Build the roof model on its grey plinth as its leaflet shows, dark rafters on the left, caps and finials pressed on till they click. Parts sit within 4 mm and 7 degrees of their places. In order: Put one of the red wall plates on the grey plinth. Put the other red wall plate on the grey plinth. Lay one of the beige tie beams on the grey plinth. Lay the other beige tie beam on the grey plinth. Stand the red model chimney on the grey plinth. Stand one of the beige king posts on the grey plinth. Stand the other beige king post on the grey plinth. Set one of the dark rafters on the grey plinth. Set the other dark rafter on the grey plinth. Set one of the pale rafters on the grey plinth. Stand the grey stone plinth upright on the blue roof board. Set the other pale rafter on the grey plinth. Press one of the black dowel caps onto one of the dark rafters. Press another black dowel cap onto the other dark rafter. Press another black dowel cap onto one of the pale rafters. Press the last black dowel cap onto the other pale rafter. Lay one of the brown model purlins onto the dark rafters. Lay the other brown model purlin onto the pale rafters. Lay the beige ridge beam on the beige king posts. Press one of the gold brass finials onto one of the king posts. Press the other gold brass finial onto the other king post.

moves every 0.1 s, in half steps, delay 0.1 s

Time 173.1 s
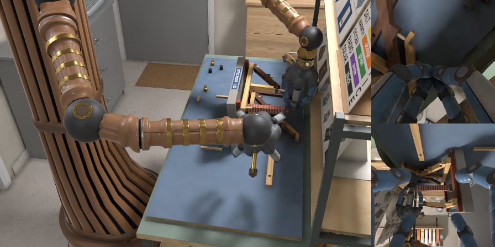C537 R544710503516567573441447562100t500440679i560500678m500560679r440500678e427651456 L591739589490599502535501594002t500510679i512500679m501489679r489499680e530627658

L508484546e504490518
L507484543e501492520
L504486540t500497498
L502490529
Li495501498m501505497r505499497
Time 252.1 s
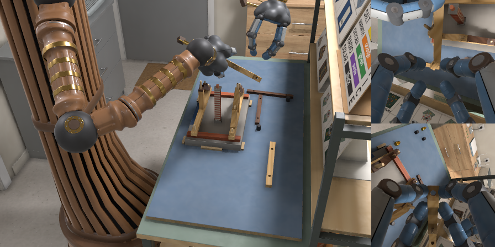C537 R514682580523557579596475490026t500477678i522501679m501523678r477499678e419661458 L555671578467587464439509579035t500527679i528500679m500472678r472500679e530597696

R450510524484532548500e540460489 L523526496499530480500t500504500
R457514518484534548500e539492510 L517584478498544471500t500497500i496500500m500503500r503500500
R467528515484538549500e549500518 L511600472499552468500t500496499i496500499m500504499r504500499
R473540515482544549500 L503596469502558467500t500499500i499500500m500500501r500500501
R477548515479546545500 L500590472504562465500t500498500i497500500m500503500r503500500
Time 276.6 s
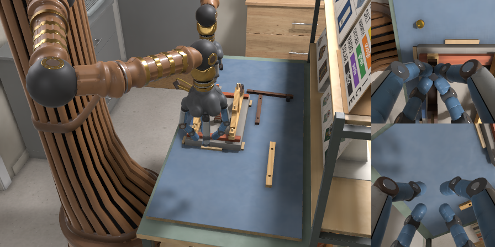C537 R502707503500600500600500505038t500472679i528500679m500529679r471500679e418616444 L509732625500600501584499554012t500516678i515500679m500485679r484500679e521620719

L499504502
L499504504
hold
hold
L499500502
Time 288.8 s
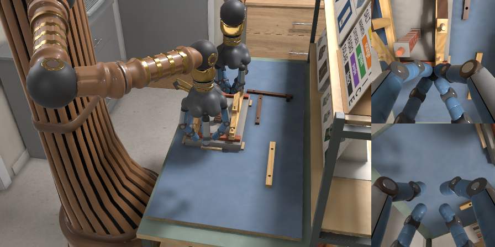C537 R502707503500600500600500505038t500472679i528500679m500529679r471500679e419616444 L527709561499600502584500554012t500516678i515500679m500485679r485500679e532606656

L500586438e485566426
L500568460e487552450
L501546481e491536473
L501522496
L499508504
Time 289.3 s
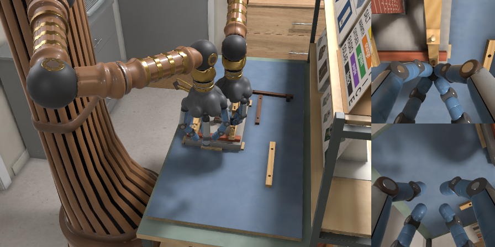C537 R502707503500600500600500504038t500472679i528500679m500529679r471500679e419616444 L527728548499600501584500554012t500516678i515500679m500485679r485500679e529617644

hold
hold
L499498502
hold
hold
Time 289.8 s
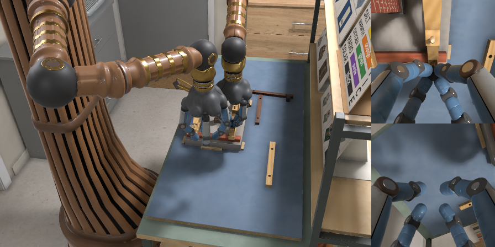C537 R502707503500600500600500505038t500472679i528500679m500529679r471500679e418616444 L528728548500600501584500554012t500516678i515500679m500485679r485500679e529617645

L500496504
hold
L499498504
hold
hold
L497506503
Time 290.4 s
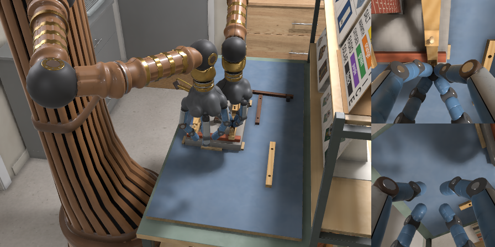C537 R502707503500600500600500505038t500472679i528500679m500529679r471500679e419616444 L528728549500600500584500554012t500516678i515500679m500485679r485500679e530617645

L497514503
L499514504
L499508504
L497504503
L497504503
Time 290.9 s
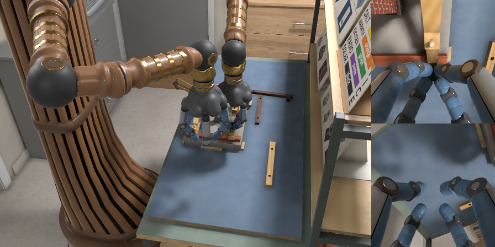C537 R502707503500600500600500505038t500472679i528500679m500529679r471500679e419616444 L528731549500600500584500554012t500516678i515500679m500485679r485500679e529619645

L499504504
L499504504
L499504502
L497504501
hold
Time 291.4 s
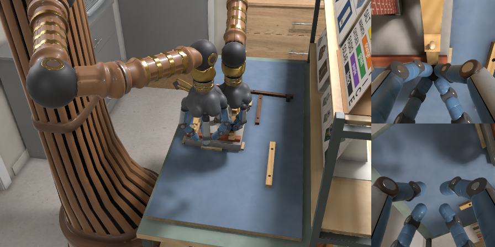C537 R502707503500600500600500505038t500472679i528500679m500529679r471500679e419616444 L528733549500600501584500554012t500516678i515500679m500485678r485500679e529621645

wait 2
Lt500498499i495500498m500504498r505500498
Lt500499500i499500500m500501500r501500500
Lt500501500i501500500m500499500r499500500
Lt500502500i502500500m500498500r498500500
L499498504i502500499
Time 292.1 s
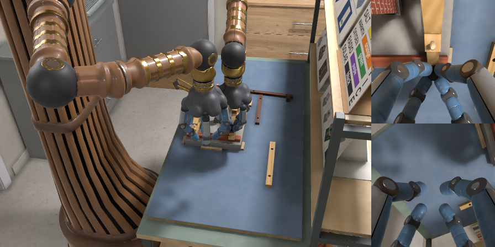C537 R502707503500600500600500505038t500472679i528500679m500529679r471500679e418616444 L527733549500600500584500554014t500517679i517501679m500483679r483500679e529621645

Lr499500499
Lm500499500
Li501500500m500499500r499500500
L499494502m500499500
L499486502t500501500m500499500
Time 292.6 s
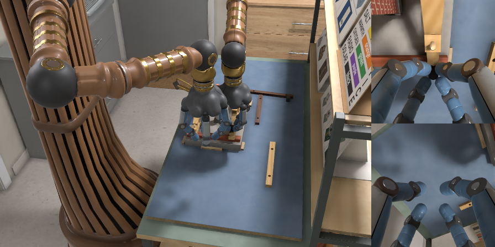C537 R502707503500600500600500505038t500472679i528500679m500529679r471500679e418616444 L528732549500600500584500554017t500518679i519501679m500482679r482500679e529621645

L497480503
L497484503e500490494
L499490504
hold
hold
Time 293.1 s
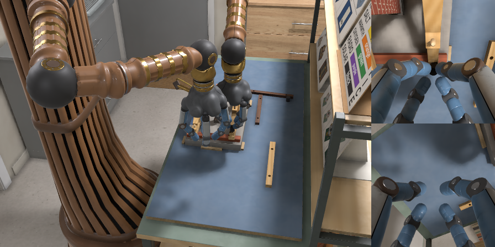C537 R502707503500600500600500505038t500472679i528500679m500529679r471500679e418616444 L528729549500600500584500554019t500519679i519501679m500481679r481500679e530618645

Lt500498500i498499500m500503500r503500500
Lt500496500i495499500m500505500r505500500
Lt500496500m500505500r506500500
Lt500496500i495500500m500506500r506500500
Lt500496500i495500500m500506500r506500500
Lt500496500i495500500m500506499r506500499
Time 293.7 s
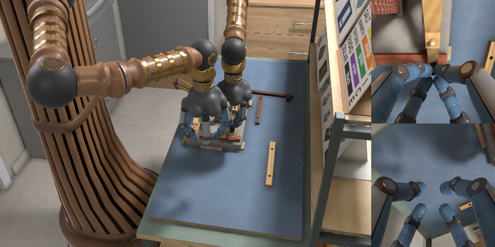C537 R502707503500600500600500505038t500472679i528500679m500529679r471500679e418616444 L528729549500600500584500554008t500514679i514500679m500487679r487500680e530618645

Lt500495500i494500500m500507499r506500499
Lt500495500i493500499
Lt500494499
L497504501t500496497i493500496m500507496r508500496
L497508501t500494497i490500495m500511495r511500495
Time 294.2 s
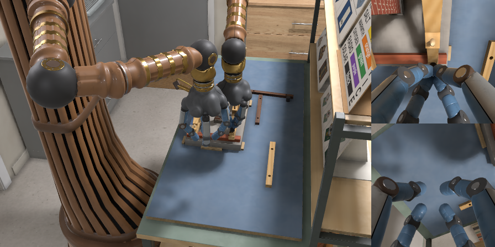C537 R502707503500600500600500505038t500472679i528500679m500529679r471500679e418616444 L528730549500600500584500554004t500512681i511500681m500488681r489500681e529618645

L499512504t500494497
L499514504t500490495i485500492m500516492r516500492
L499518504t500481488i472500482m500529481r529500481
L499520504t500472481i460500470m500540469r540499469
L499522504i460500469m500540468r540499468
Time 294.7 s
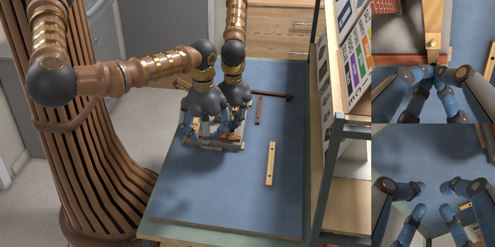C537 R502706503500600500600500505038t500472679i528500679m500529679r471500679e419616444 L527731549500600500584500554000t500510679i510500681m500491681r490501681e529619645

Lm500539469
hold
hold
L500486504t500475483i462500471m500537471r538499471
L504450508t500476484i464500473m500536473r537499473e505470508
L519418522t500485489i475500481m500525481r526500481e511446528
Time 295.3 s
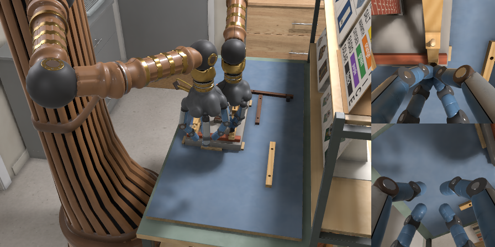C537 R502707503500600500600500505038t500472679i528500679m500529679r471500679e419617444 L528727549500600501584500554000t500510679i509500680m500491680r491500680e530617646

L535406543t500501496i497500493m500503493r504500493e513442550
Re506502502 L555418565t500514500i512500498m500487498r487500498e512454564
L572438581i514499499m500486499r486499499e512466571
L582462588i512499502e507484573
L586478590i507500502m500493502e504492570
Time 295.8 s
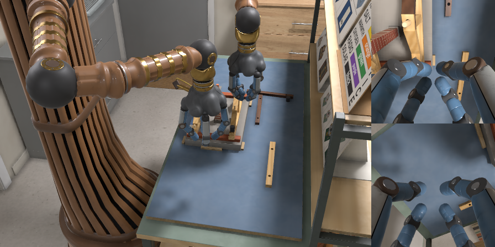C537 R502706503500600500600500505038t500472679i528500679m500529679r471500679e418616444 L544708566500600500585500553025t500523679i521500678m500479678r479500678e533604665

L586490590e501498566
L586496590e498502561
L585502592e498508557
L585508592e498512551
L581524590e495522541
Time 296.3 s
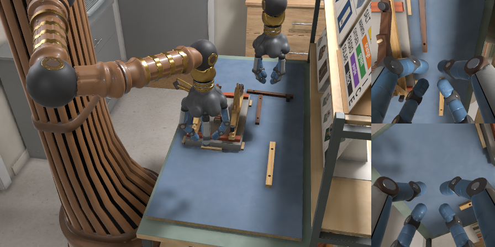C537 R502707503500600500600500504038t500472679i528500679m500529679r471500679e418616444 L568707590500600500585500553029t500524679i524500679m500476679r476500679e532604683

L577544584e496532528
L570564575
L563578566
L550588555e494562498
L539584544e495556490
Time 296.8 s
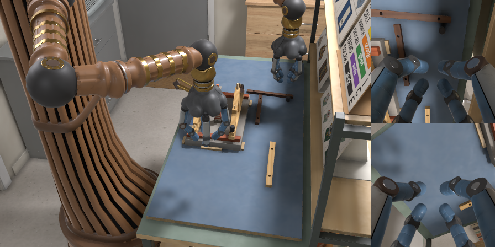C537 R502707503500600500600500505038t500472679i528500679m500529679r471500679e418616444 L587726610499600500584501553029t500524679i524500679m500476679r476500679e531617689

L527566531e497546486
L516544521
L507518509
L499504504
hold
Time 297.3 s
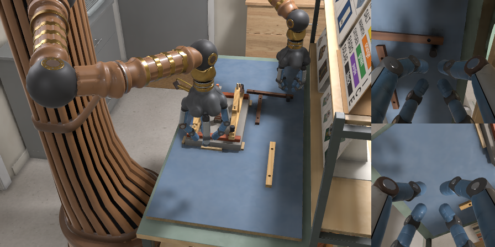C537 R502707503500600500600500505038t500472679i528500679m500529679r471500679e418616443 L592736615499600500584500554029t500524679i524500679m500476679r476500679e530623688

hold
L500518511
L501540520
L501554520
L501556513e494538481
